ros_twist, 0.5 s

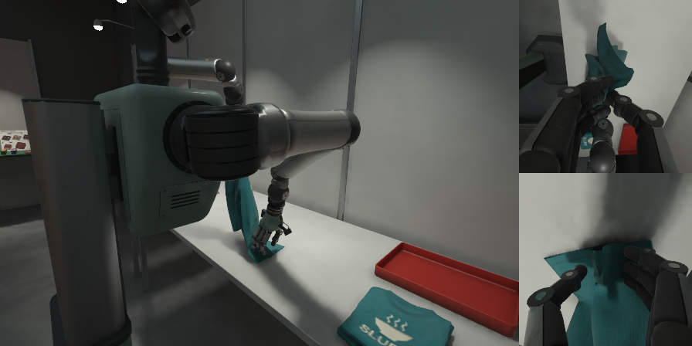R 468 72 48, -1 20 -98, -100 -1 1, 49, tips 0 -34 145, 23 33 147, 0 33 146, -23 33 147. L 452 234 399, 9 1 -100, 100 1 9, 1, tips 0 10 145, 23 2 145, 0 -8 148, -23 2 144. Base. Camera -147 -566 533, 65 73 -22, 75 -66 1

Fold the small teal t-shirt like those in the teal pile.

right_twist: {linear: {x: 0.018, y: 0.020, z: -0.043}, angular: {x: -0.14, y: 0.00, z: 0.00}}
right_gripper: {position: 0.049}
right_thumb: {thumb_x: 0.000, thumb_y: 0.000, thumb_z: 0.000}
right_index: {index_x: 0.000, index_y: 0.000, index_z: 0.000}
right_middle: {middle_x: 0.000, middle_y: 0.000, middle_z: 0.000}
right_ring: {ring_x: 0.000, ring_y: 0.000, ring_z: 0.000}
left_twist: {linear: {x: 0.000, y: 0.001, z: 0.000}, angular: {x: 0.00, y: 0.00, z: 0.00}}
left_gripper: {position: 0.000}
left_thumb: {thumb_x: 0.000, thumb_y: 0.000, thumb_z: 0.000}
left_index: {index_x: 0.000, index_y: 0.000, index_z: 0.000}
left_middle: {middle_x: 0.000, middle_y: 0.000, middle_z: 0.000}
left_ring: {ring_x: 0.000, ring_y: 0.000, ring_z: 0.000}
cmd_vel: {linear: {x: 0.000, y: 0.000}, angular: {z: 0.000}}
